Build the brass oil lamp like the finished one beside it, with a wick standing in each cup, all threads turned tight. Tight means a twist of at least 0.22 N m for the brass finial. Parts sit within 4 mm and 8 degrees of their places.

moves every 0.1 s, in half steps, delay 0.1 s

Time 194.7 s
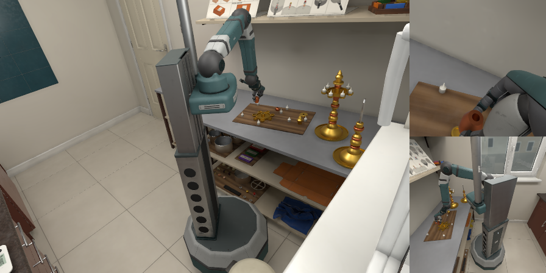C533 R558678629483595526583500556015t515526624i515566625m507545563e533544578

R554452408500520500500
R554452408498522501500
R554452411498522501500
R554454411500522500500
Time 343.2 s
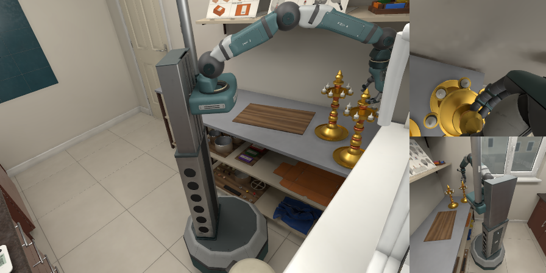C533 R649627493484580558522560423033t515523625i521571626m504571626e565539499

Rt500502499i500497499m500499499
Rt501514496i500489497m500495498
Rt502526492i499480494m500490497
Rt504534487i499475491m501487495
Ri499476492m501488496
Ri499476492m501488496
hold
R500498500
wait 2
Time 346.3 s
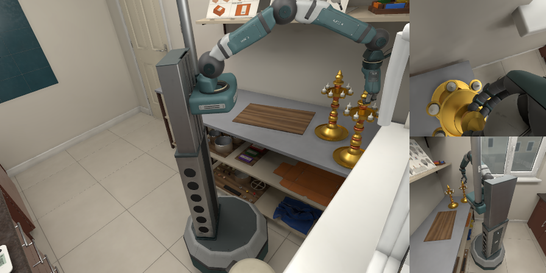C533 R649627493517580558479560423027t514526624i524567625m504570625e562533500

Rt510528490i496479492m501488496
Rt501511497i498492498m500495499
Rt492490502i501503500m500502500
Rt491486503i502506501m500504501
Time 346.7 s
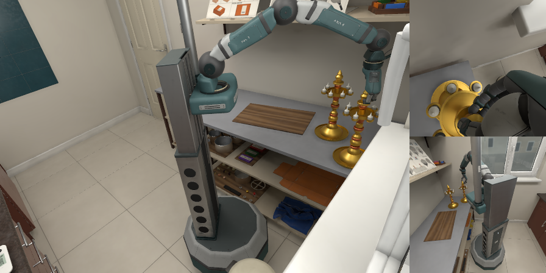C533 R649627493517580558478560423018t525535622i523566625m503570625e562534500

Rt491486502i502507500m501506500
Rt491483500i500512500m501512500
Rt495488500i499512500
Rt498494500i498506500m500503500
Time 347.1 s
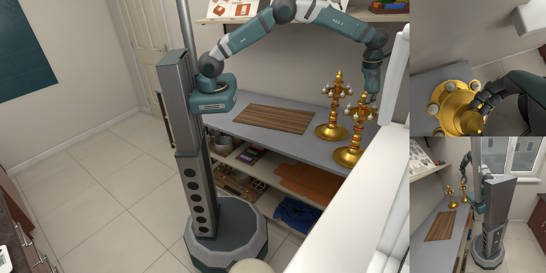C533 R649627493517580558478560423051t514514624i524579626m504582625e562533500

Rt501500500i498500500m500498500
Rm500497500
Ri499499500
hold
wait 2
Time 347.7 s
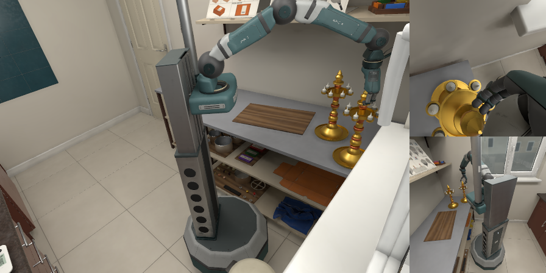C533 R649627493517580558478560423050t515514624i521580626m504580625e562533500

hold
R500500500500502500500
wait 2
R498486501t500491500i500509500m500509500
R497468500
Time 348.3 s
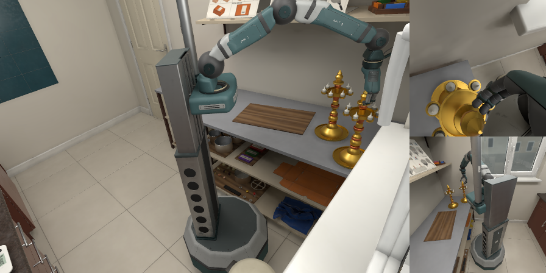C533 R649627493518580558477560423051t515514624i521580626m504580625e561533500

R493446500
R487434502
R474446509500496500500
R464466512499488496500t500507500i500496500m500495500
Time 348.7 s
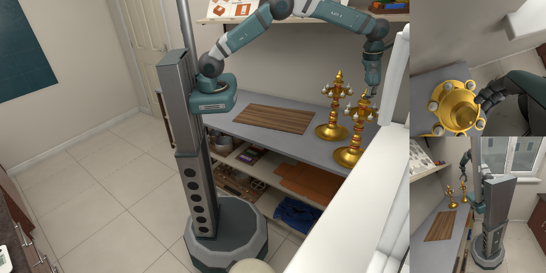C533 R647615494518580558478560423068t515506624i521588626m504588625e557525501

R458482514498480491500
R452494516497472490500i500496500m500495500
R441500518496468488500t500505500i500495500m500495500
R429502522495466486500t500504500m500495500
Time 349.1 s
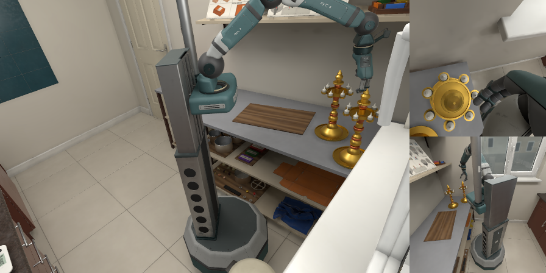C533 R637612497513580559495560420056t515512624i521584626m504583625e547514503

R420506527493466488500t500504500i500495500m500495500
R416512527493466488500t500504500i500495500m500495500
R425524526492468489500i500495500m500495500
R435534523492468489500t500503500i500495500m500495500
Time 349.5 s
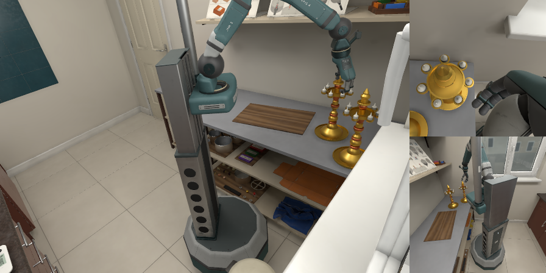C533 R619614502507582557521555419045t515517624i521578626m504576625e534504506

R449546518492468489500t500503500i500494500m500495500
R461552514490468490500t500504500i500494500m500495500
R474556509489468488500t500504500i500494500m500495500
R485556506488468487500t500504500i500494500m500495500
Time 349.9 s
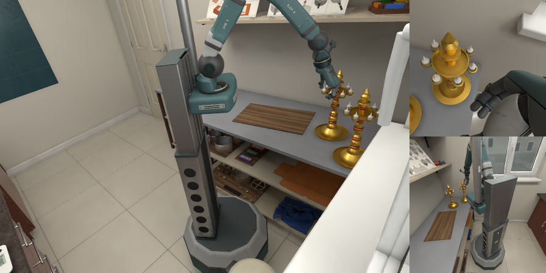C533 R609624506501585553545547424034t515521624i521570626m504570625e532503507

R494560505488468487500t500504500i500494500m500495500
R500566503486470488500t500504500i500494500m500495500
R504580499486470488500t500504500i500494500m500495500
R507594500486470488500t500504500i500494500m500495500
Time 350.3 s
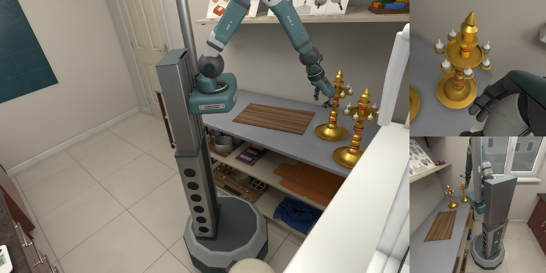C533 R608638506498590544566534433023t515525624i521563626m504564626e541509506

R510602500483470487500t500504500i500494500m500495500
R510604500483470487500t500505500i500494500m500494500
R507604500483470487500t500505500i500493500m500494500
R507602500482472486500t500505500i500494500m500494500
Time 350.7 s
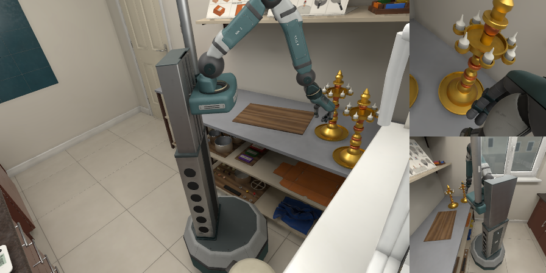C533 R610660506497595532582521447011t515531624i521556626m504557626e557525505

R509602498482472486500t500505500m500494500
R509600498481472487500t500505500
R507588500481472487500t500505500
R506570501482474489500t500505500
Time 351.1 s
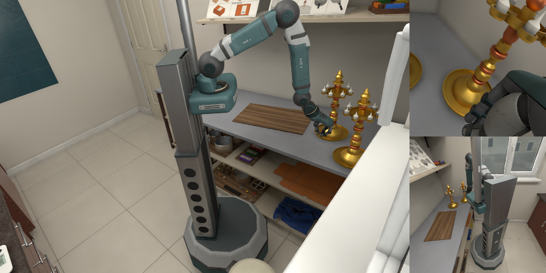C533 R611682505501598519593506465000t516537624i521551626m504551626e568545504

R503550500486480491500t500505500
R503536500490486493500t500503499i500497499m500499499
R506536498t501511496i499492497m500497498
R510542497499498498500t501513495i499490496m500496498
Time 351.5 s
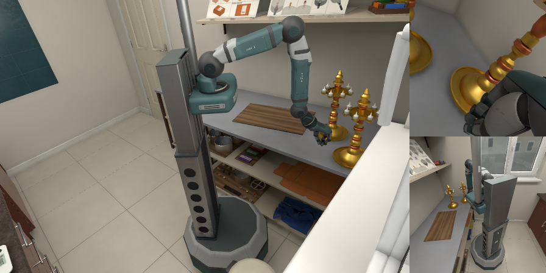C533 R612693505505599509597497477000t515540624i522550626m504550625e571555504

R514546495t501508497i499494497m500498499
R516544495t501502499i499498499m500501500
R520544493t500502499i499498499m500501500
R520542493500502500500t500502499i500498499
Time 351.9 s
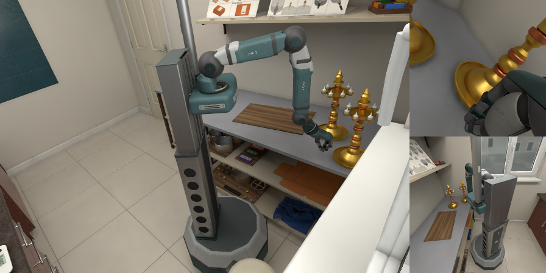C533 R616702504505599509597497477000t515541624i521551625m504549625e573565504

R520536493
R515528494
R509516496
hold
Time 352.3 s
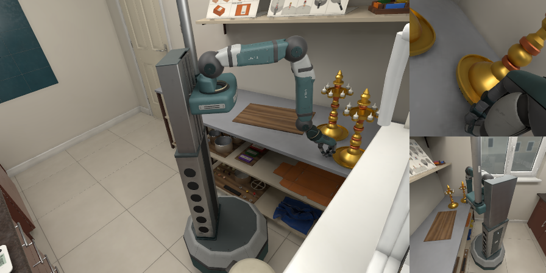C533 R619710503505600509597497477000t515541624i522551625m504550625e574572503

hold
hold
R502500499t500501500i499499500m500501500
R504500499t500495501i500505501m500507501
R506500498t500489501i501514502m500509501
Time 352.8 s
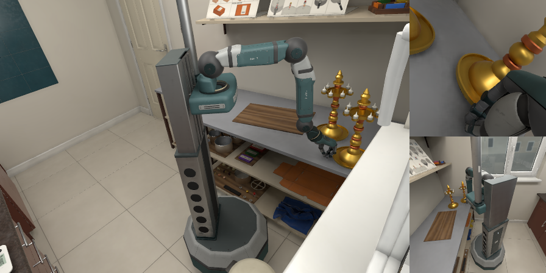C533 R620710503505599509597497477000t515541624i521552626m504550625e574572503

R506500498499500498500t501488501i500514501m500514501
R509502498i499509499m500510500
R513502498m500510501
R519502496m500511502
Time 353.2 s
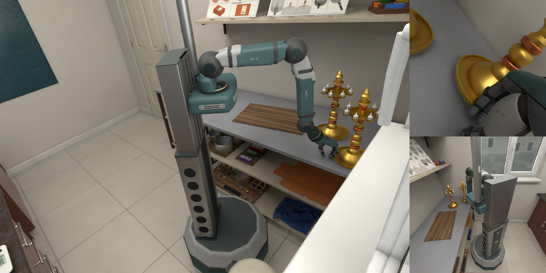C533 R621710503506599508597496477017t515529625i521563626m504558623e574572503

R522502493m500513503
R525502494502502499500i501506501m499515504
R528504494i501509502m499517506
R532504493i501513503m499519506
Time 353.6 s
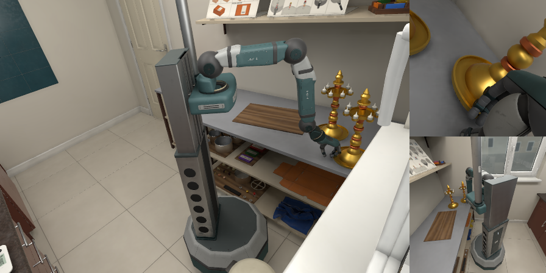C533 R624710502506599509597497476012t515528625i521555622m505555619e574573502

R535504494i501517504m499521507
R540504493i501521505m499524508
R543502491i501526506m499527510
R541502492i501529507m499529511
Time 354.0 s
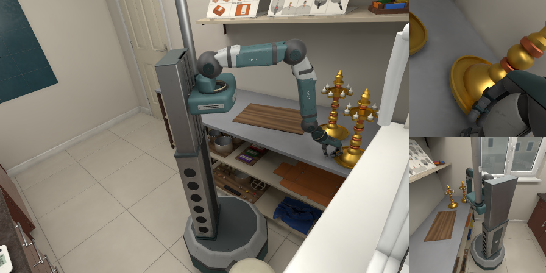C533 R626710501505600508597497476010t515528625i521551620m505554617e574574502

R538502494i501531506m499530511
Ri501533506m499531511
Ri502534505m498533510
R526508498502500499500i502533504m498535510
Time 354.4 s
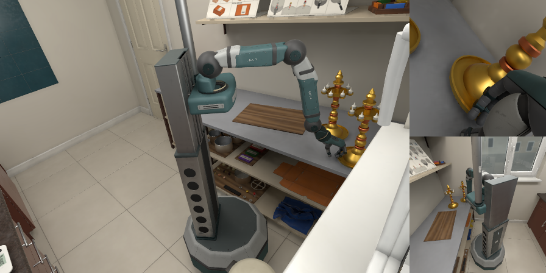C533 R628709500505600508597497476015t515528625i520557623m504558621e574574502

Ri502534504m498536509
Ri502535503m498537508
R526512498i502535502m498538507
R520510500i503536501m498538506
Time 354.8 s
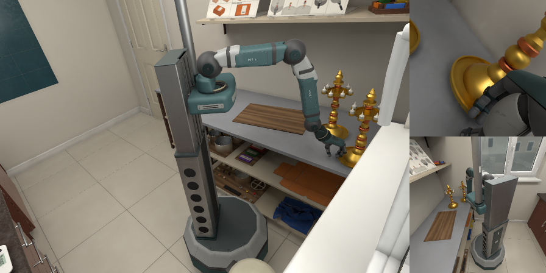C533 R628709500505600508597497475017t515528625i521560624m504559623e574573502

R512510503i503536501m498539506
R506510505i503534501m498538505
R502510506
R499508508500498500500
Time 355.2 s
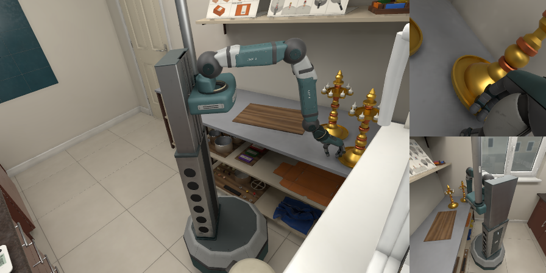C533 R625708501506599508597496475028t515528625i521572626m504570627e574572502

R496506508t500494500i502529498m498534500
R488496511t500482499i502537492m498543493
R476482515t500471499i502546485m498547489
R463460517500498500500t500473500i501541484m499543487
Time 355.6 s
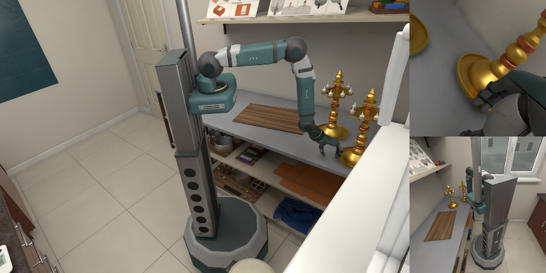C533 R620707502506599508597496476067t515517625i522601624m503596627e574569503

R439448522501496502500i499497502m501508497
R435430523i498478510m502481505
R440420519500498500500i498476511m501477507
R447414516m501483504
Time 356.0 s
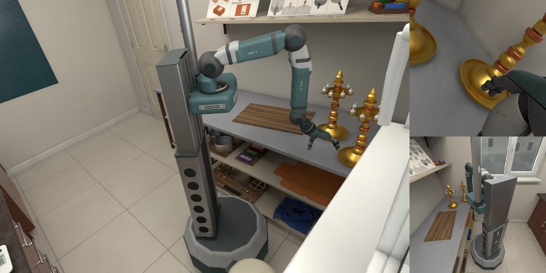C533 R609695506506599509597496478096t515494625i522608623m504611623e571554505

R452412516501498502500i500495502
R456418515500498503500
R462430513498496501500i500499500
R473448510500498500500
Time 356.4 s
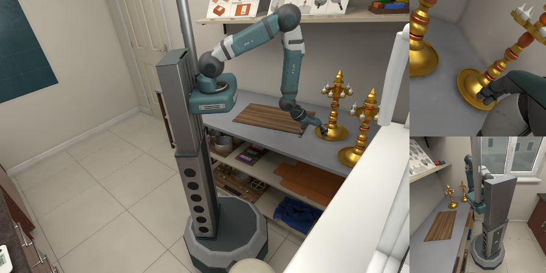C533 R599677509506599509598496480090t515494625i521600626m504600625e564536507

R483466507
R492484503
R498496501
hold
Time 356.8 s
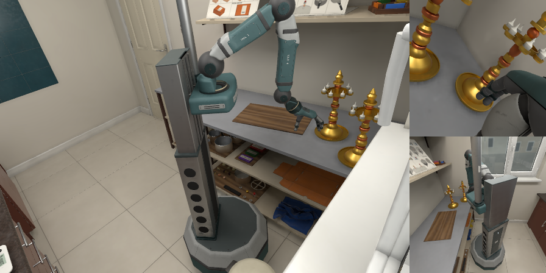C533 R595670510506599509598496480090t515494625i521599626m504600625e561531507

hold
R500500500
hold
hold
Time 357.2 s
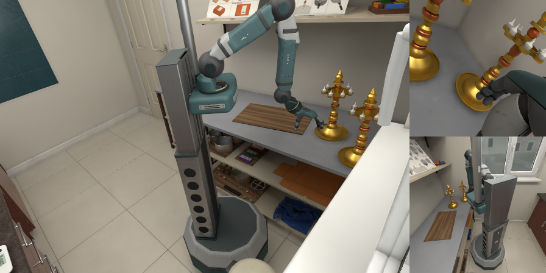C533 R595670510506599509598496480090t515494625i521599626m504600625e561531507

hold
hold
hold
hold
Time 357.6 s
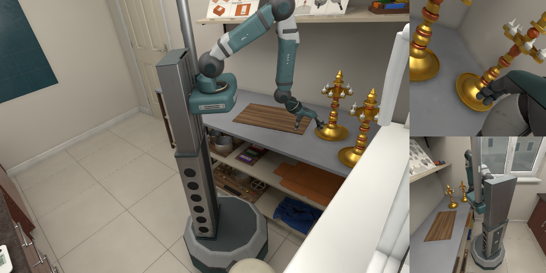C533 R595670510506599509598496480090t515494625i521599626m504600625e561531507

done
